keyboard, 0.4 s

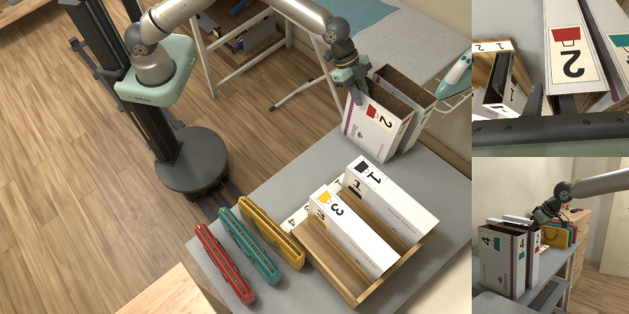R 263 908 694, 37 80 -47, 78 0 62, 22. Base. Camera 1142, -12 86 49, 99 13 0

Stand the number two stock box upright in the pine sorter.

> d1 f2 s1
